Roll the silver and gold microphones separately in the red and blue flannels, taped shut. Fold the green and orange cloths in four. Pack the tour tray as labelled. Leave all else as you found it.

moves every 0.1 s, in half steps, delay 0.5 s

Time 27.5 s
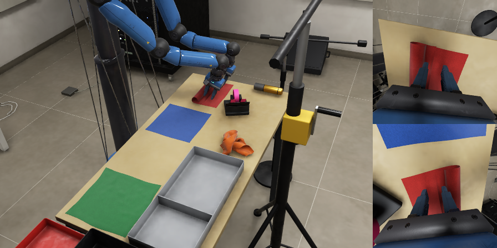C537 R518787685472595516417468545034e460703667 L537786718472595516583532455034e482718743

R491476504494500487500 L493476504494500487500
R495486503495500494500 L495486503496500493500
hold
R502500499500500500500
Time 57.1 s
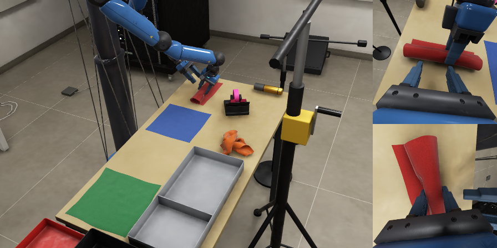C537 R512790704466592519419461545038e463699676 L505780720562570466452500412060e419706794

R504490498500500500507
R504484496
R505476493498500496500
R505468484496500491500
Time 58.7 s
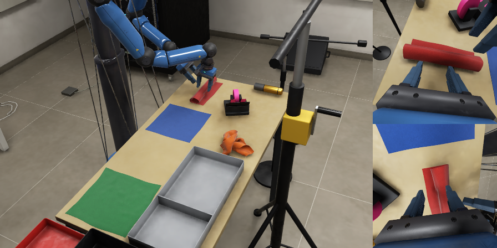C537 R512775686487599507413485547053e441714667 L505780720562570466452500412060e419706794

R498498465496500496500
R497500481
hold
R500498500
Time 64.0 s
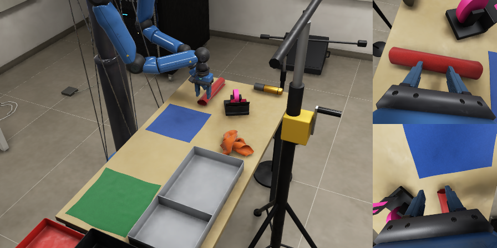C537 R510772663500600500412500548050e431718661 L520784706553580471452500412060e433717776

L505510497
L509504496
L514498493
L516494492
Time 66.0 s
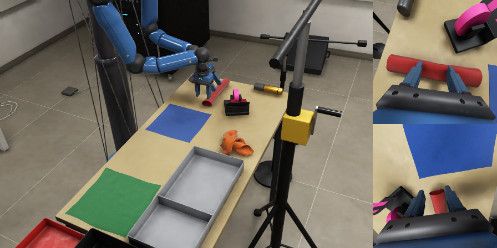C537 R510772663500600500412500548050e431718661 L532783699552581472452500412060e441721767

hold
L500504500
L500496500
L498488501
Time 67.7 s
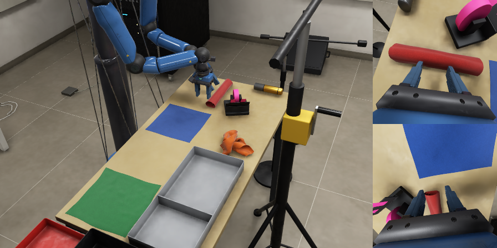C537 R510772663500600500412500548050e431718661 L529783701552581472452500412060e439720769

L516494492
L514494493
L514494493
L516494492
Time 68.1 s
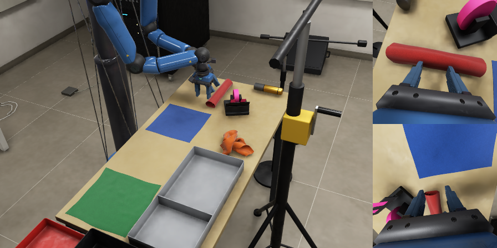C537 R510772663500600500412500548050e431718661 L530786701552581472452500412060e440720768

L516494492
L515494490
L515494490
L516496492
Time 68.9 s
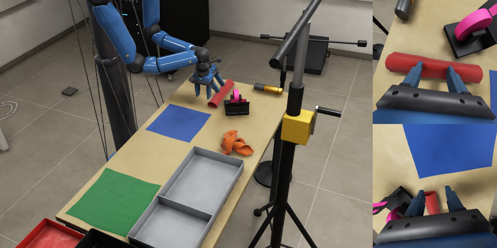C537 R510772663500600500412500548050e431718661 L536783697552581472452500412060e445722764

L514502493
L509506496
hold
hold
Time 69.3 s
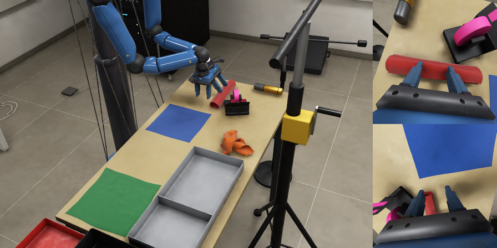C537 R510772663500600500412500548050e431718661 L540783695552581472452500412060e448722761

hold
R502494490504508500495 L498506501
R504488478509516500500 L498504501
R507484470513522503494 L498502501
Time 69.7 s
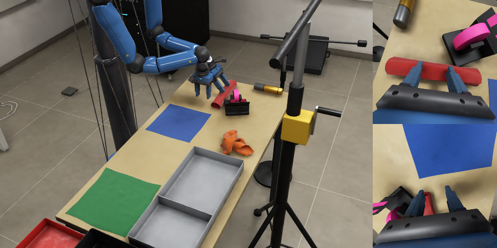C537 R510772663500600500412500548050e431718661 L543782694552580471452500412060e450722759

R508482467513526504500 L498498501
R509482464515528504494 L498492501
R512480465517530503500 L499486503499498503500
R515480468517530503494 L499480507498494505500
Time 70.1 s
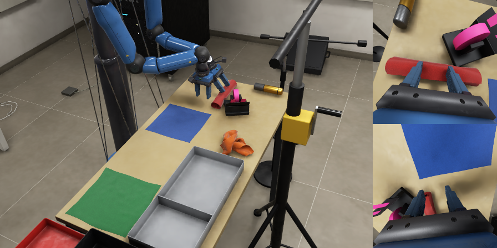C537 R510771662500600502414499552050e431718661 L542782694552580471452500412060e450722759

R520484472516528505500 L501476511499492507500
R523490479516526505497 L500482513498490510500
R527492482516526505496 L504486512498488510500
R530492485517526507500 L506492513497488508500
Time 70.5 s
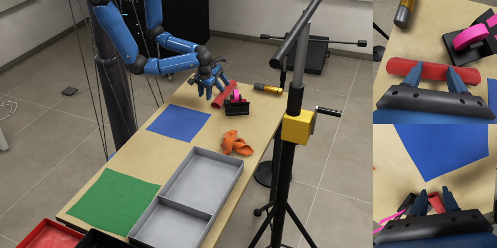C537 R512768654499599514427490567038e434718657 L542781694552581472452500412060e449722760

R532492484518528509500 L509496513496486509497
R534492483519528511500 L509498513496482511500
R536492482520528512500 L509498513496478511500
R538492481521528514500 L512498514495476512500
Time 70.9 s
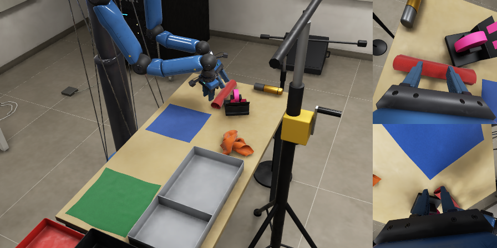C537 R517765649500596526443478579028e439715652 L542777696548584474458496409060e450722759

R538492483518528513497 L514498515493476513496
R537494484518526513500 L515498517493474513500
R533494486518524513500 L513498518496470513500
R530494485515522512500 L515498517494468514500
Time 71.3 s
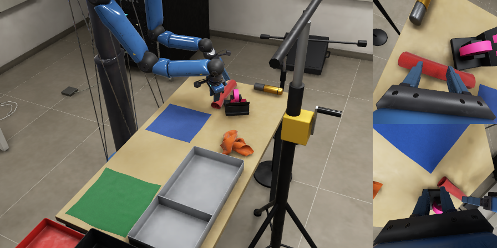C537 R525763645500592540463463585028e447710647 L544776699545586477470490405059e451723758

R527494487512518510500 L517498516493468513497
R521496489511514508500 L515500517493468513500
R516498492508510507500 L517498516494466514500
R510498497504506503500 L517500516494466514500
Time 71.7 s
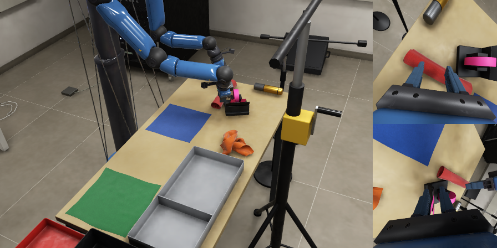C537 R533762641499584554486447584025e458701640 L547775703541589481491484402053e454723756

R503498501 L516500514493466513497
R498500501500500500500 L514498515493468513500
L514498515493470513500
L516500514493470513500
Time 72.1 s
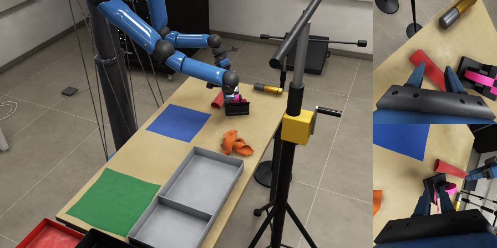C537 R538761639500579561500439579025e467690633 L551775706536592485514479403050e459723753

L515500512495470512497
L513498512496472509500
L513498509496476509500
L511500508496478509500
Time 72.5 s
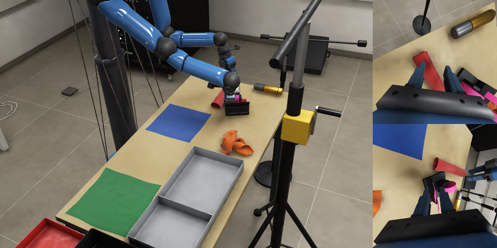C537 R539761638501578562503438578025e470687632 L554775709529595489541477412047e465722750

L511498508496480506496
L508500507496484506500
L507500505498488505500
L504500503499492503500
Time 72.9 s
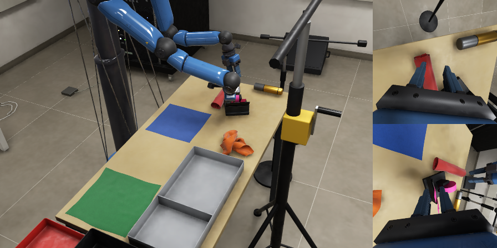C537 R539761638501578562503438578025e470687632 L558775712524597490562477425044e470721749

L501500502
hold
hold
L500498500
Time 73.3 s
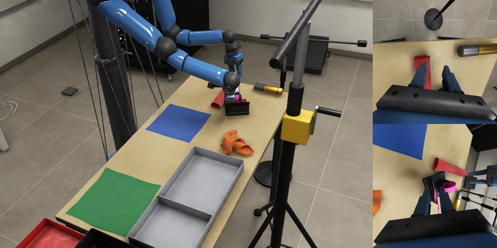C537 R539760638501578562503438578025e470687632 L560775714519598490575479437040e474720748

R498498501
Re493522504 L500498500e500512500
R500498500e489538505 Le500522500
Re489544505 L498498501e500530500
Re489546505 Le502532499
Re491548504 Le504536498
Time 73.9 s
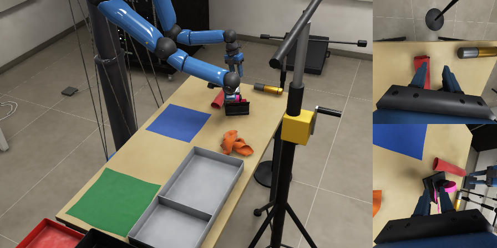C537 R539761638501578562503438578025e470687632 L561775714518598490576480438040e475720748

Re493548504 Le505536497
Re495544503 Le505536497
Re496540502 Le507534496
R500500500e498534501 Le507530496
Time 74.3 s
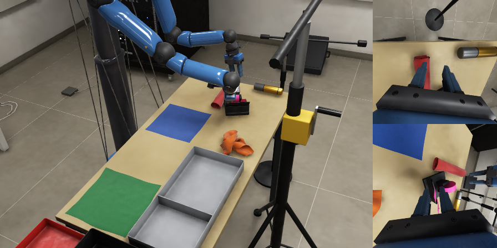C537 R539760638501578562503438578025e468694633 L561775714518598490576480438040e475724748

Re500528500 L500500500e505524497
Re500520500 Le504518498
hold
hold
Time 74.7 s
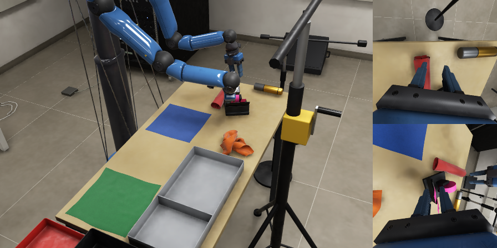C537 R539760638501578562503438578025e466705633 L561775714518598490576480438040e476732747

hold
hold
R508502498500500500497
R518502495
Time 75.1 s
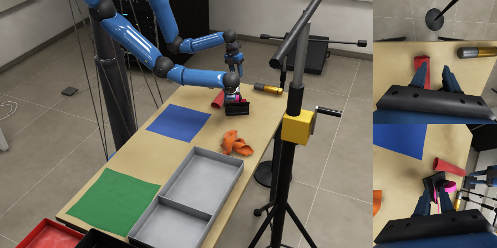C537 R539760638501578562503438578025e465711634 L561775714518598490576480438040e477738747

R525502496
R525504496
R521506498
R514506502
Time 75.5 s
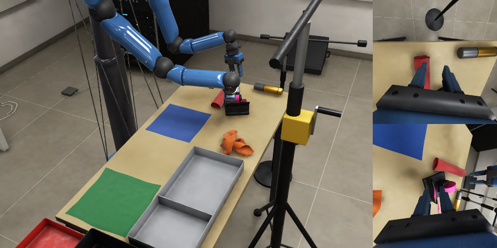C537 R539760638501578562503438578025e465711633 L561775714518598490576480438040e477738747

R508508507
R503510510
R499514512
R499516512499500498497
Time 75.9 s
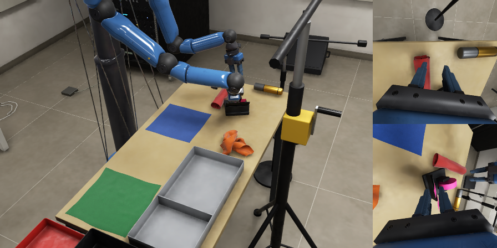C537 R544761637501578562503438578022e471704632 L561775714518598490576480438040e477738747

R500512509
R499508507
hold
hold
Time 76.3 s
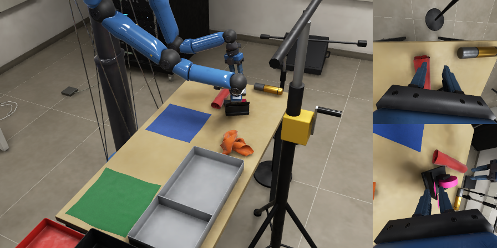C537 R546763639501578562503438578022e473701632 L561775714518598490576480438040e477738747

R500500500500500500481
hold
hold
R500498500
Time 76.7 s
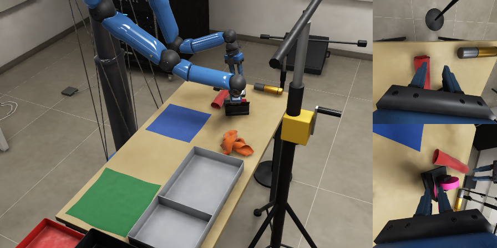C537 R546766641501579562503438578019e473702633 L561775714518598490576480438040e477738747

hold
hold
R500496504
R500494509
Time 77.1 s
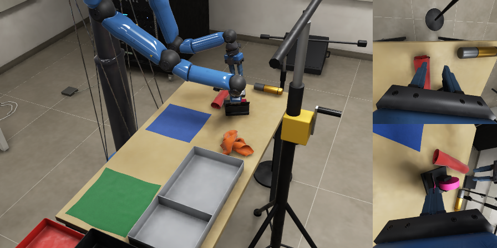C537 R546766641501578562503438578002e473702633 L561775714518598490576480438040e477738747

R500494513
R499494516 L500500500
R499494516
R500494518
R501494520
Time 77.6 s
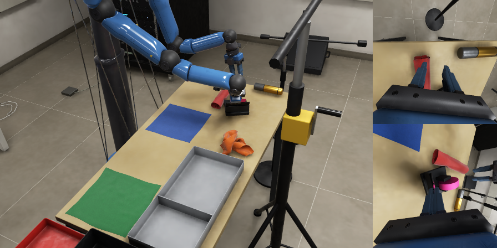C537 R546766641501579562503438579002e473703633 L561775714518598490576480438040e477738747

R501494520
R500494518
R500492518
R500490518
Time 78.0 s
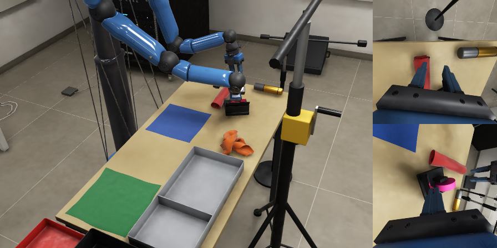C537 R546764645501579562503438579002e471705635 L561775714518598490576480438040e477738747

R499490516
R500488513
R500484513
R499486512
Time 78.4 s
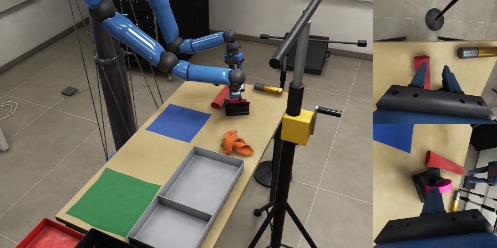C537 R546763649501579562503438579002e471707638 L561775714518598490576480438040e477738747

R499488507
hold
hold
hold
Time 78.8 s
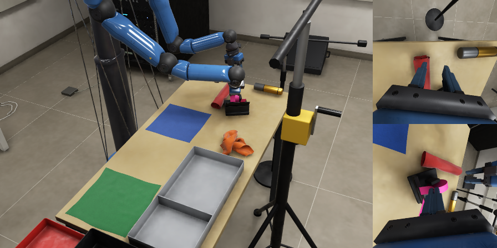C537 R547761652501579562503438579002e470709640 L561775714518598490576480438040e477738747

R492494502500510500500 L498498496497498504495
R480488505500520500500 L496496493496498509489
R472484507500526500500 L493496490493496513500
R471482508502530499500 L493494490491494513483
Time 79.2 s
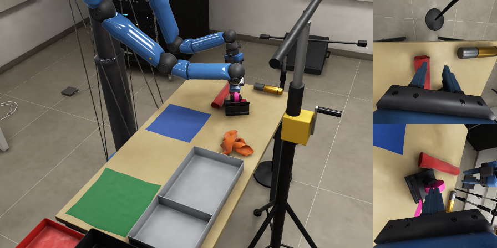C537 R546759654501579562503438579002e469710640 L561775714518598490576480438040e477738747

R473486509503530501500 L494494487490494516500
R476492510501530502500 L493494486489494519494
R481496512501530502500 L494492483488494520500
R485500514501528502500 L492494484488494520495
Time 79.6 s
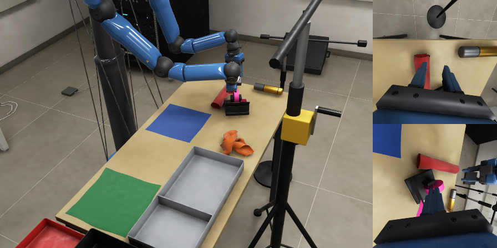C537 R544757654507579561511438578002e465715642 L560775713514598488578482440033e479738747

R489502514498528501500 L493494486488494520500
R490504516498528501500 L493494486489494519496
R492504520499528503500 L494492487490494516500
R495504521497528504500 L495492489491496513495
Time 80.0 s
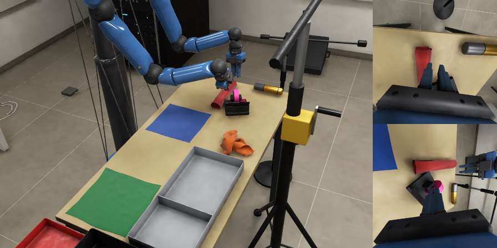C537 R538755656521579558529438573002e452725645 L559774710502598481583488445017e483736746

R497504521497528504500 L496494493494496510500
R498504523497528504500 L497496495496498509500
R496506524497528504500
R498506523497528504500 L499500498
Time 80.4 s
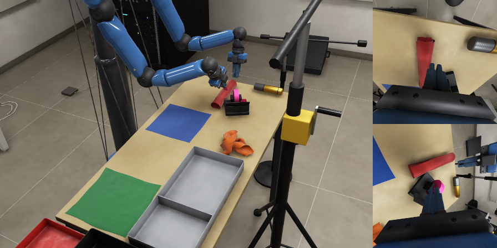C537 R536755660533579552545439565002e443731649 L557772707489595472586496450005e488734745

R498506523499528503500
R498504523499528503500
R498506523497528504500
R500506522496526502500
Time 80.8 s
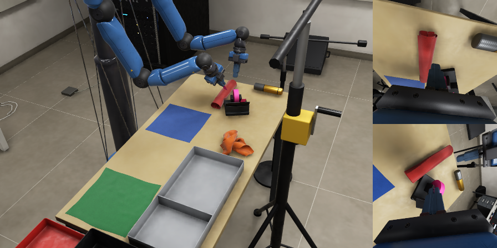C537 R535756664540581543558441557002e438734654 L556771705482593468588500452000e491733745

R499506521498526501500
R498506519498526501500
R498506519497528499500
R499506521499530498500
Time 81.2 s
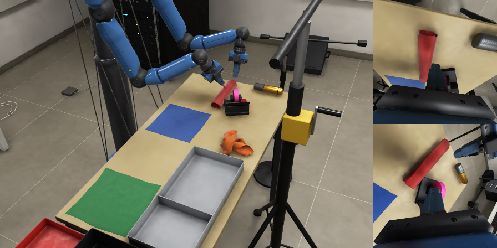C537 R535758669546583533571444543002e433736658 L556771705482593467588500452000e491733745

R499504521498532496500
R498504519498534496500
R499506521497534495500
R499506521499536494500
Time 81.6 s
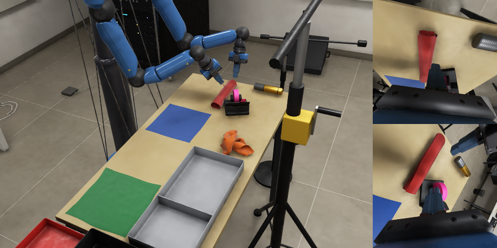C537 R535759675551584519579446527002e430737661 L556771705482593468587500452000e491733745

R498506519499536494500
R498508519500536496500
R499508521499534494500
R501508520499532494500
